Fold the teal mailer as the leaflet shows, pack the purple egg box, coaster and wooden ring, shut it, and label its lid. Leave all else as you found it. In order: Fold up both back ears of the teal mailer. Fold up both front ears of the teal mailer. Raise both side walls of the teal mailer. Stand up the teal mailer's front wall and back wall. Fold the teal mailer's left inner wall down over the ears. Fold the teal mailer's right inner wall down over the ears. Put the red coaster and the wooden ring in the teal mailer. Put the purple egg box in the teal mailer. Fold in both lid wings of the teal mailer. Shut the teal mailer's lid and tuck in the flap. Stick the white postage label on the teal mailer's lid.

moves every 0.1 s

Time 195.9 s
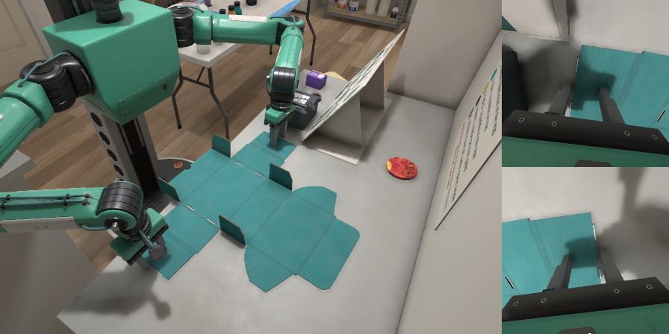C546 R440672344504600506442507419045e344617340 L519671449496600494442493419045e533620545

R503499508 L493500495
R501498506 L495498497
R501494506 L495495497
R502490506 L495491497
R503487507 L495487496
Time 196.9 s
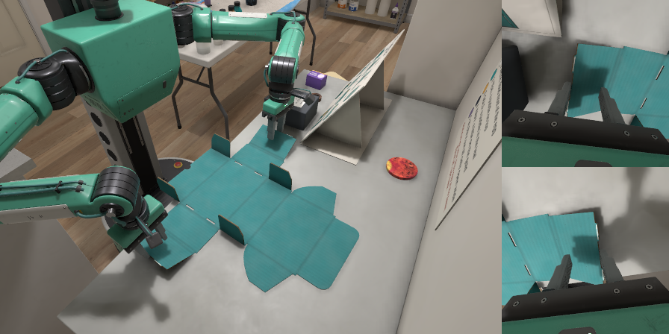C546 R441663346506599508442510419046e344614340 L518663447494599492442490419045e533616545

R493516492503500498500 L506516510496500503500
R494517494502501498500 L504518508497500502500
R498511500502500498500 L500511502
R503503505501500499500 L497503497
R505498508 L495499494
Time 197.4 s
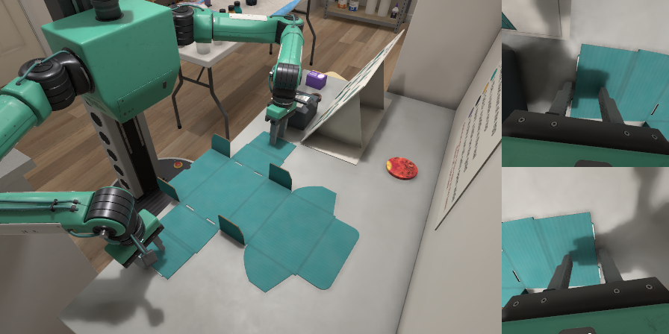C546 R440670344509599513442516420044e341616341 L519670450491599487442485420044e533620549

R505497508 L495497494
R504491507 L495491495
R503485506 L495485496
R504480507501500499500 L495480495498500501500
R505478509503500498500 L494479494497500502500
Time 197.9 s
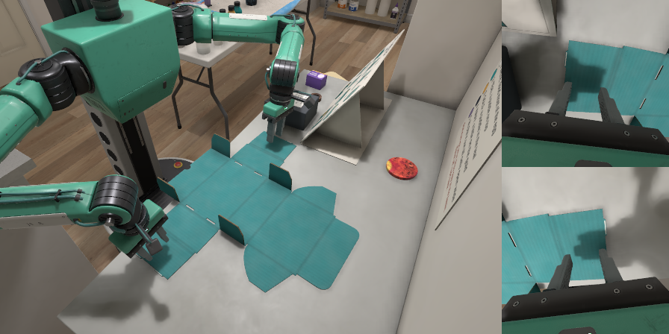C546 R442665348510599513442516420044e343615340 L517665446491599486442483420044e533618546

R507477511504500497500 L495483494497500502500
R508479513503500498500 L496489496498500502500
R509482514503500498500 L497494498
R510485515
R510490516
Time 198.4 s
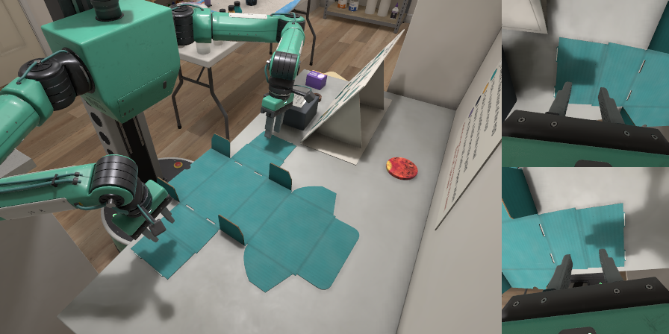C546 R447655354513597519443523421044e347614340 L515659444488598484443480421044e533617545

R510495515
R506502509499500501500
R501507502498500501500
R494510494
R490510489
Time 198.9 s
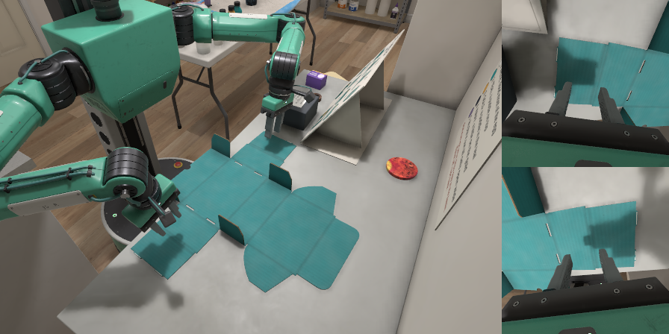C546 R449656357512598517443521421044e349614339 L515659444488598483443480421044e533617545

R492506492
hold
hold
R500499501
R500498501 L500498501
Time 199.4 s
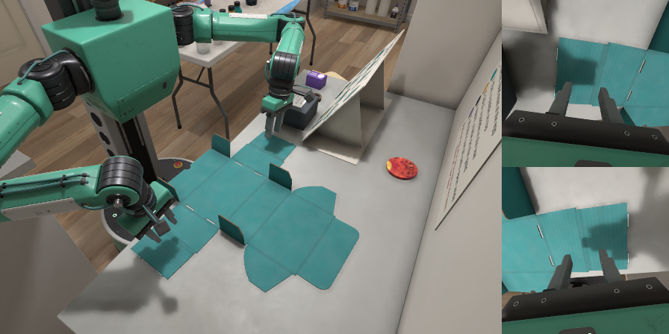C546 R447658354513598517443521421044e347615340 L515659444488598483443480421044e533617545

R500491501 L500490501
R500482501 L500482501
R499479501 L499480501
R499481501 L499482501
R500489501 L499489501
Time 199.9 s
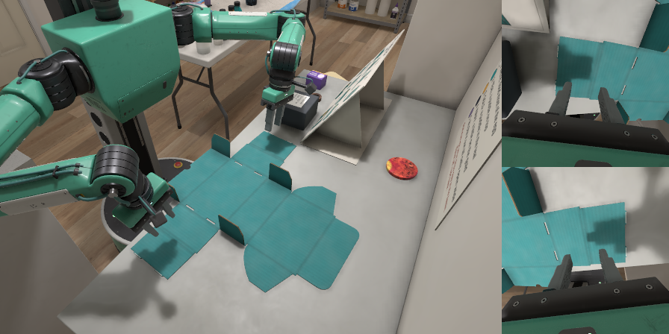C546 R447651354513598517443521421044e348613339 L515652444488598483443480421044e533614544

R500496501 L499496501
hold
hold
R494507494498500502500 L504508506502500498500
R487516486496500503500 L508518512504500497500
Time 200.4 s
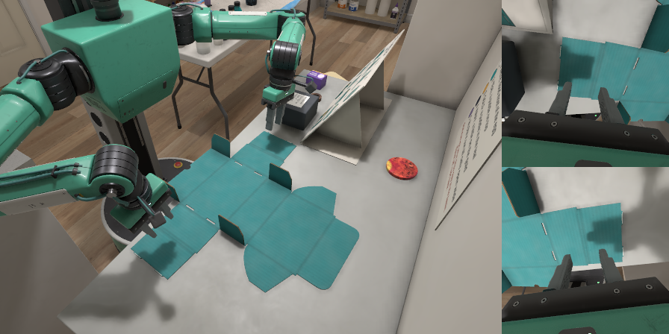C546 R445653352511598515442518420044e348613340 L516654446490598486442482420044e533613544

R482524479494500504500 L510527515505500496500
R480528477493500505500 L510530516506500495500
R484528482495500504500 L507527512
R491525490497500502500 L503522505502500499500
R496521496 L501517502
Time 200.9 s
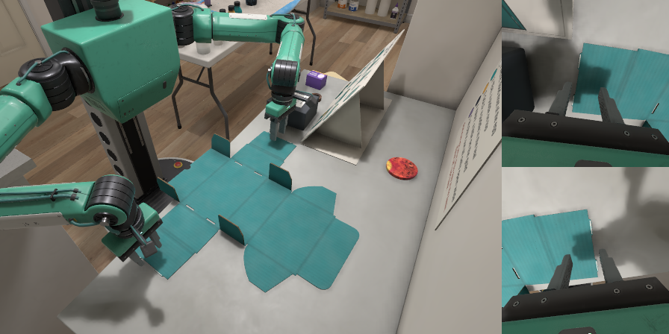C546 R438667343505600507442508419044e342616341 L520668451495600493442491419044e533618547

R499516500 L500514500
R501510504 L498509498
R504505507e505500499 L495503496
R505501508e507499499 L494500494
R505498508e507500499 L495498494
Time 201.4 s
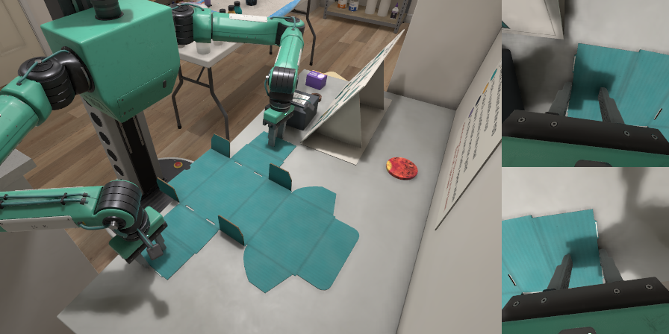C546 R439671345505600507442508419044e343617340 L518671449495600493442491419044e533620545

R503495505e505500499 L497495497
R502491505e504499499 L496491498
R502487505e505498499 L496487497
R502484504e505497499 L498484498
R503481506e507496499 L497482497
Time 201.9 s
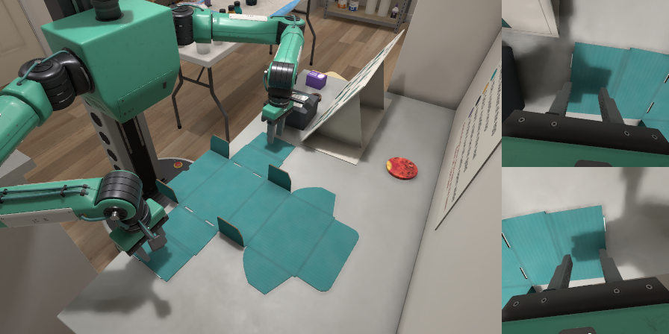C546 R441666347505600507442508419044e344616340 L517665447495600493442491419044e533618543

R505479508e508493498 L495480495
R507479511503500498500 L494482494e501491490
R508479513507500496500 L494485494
R509481514508500494500 L496490496
R510486516508500494500
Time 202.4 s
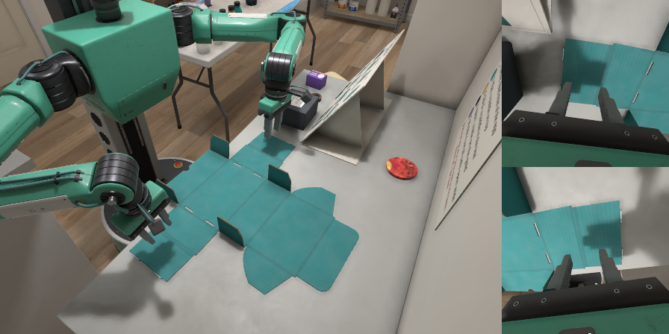C546 R445656353511598516442519421044e346613340 L515658444495600493442491419044e533614539

R511490517 L500499501
R511494516
R507501510499500500500
R501507503498500501500
R494510494
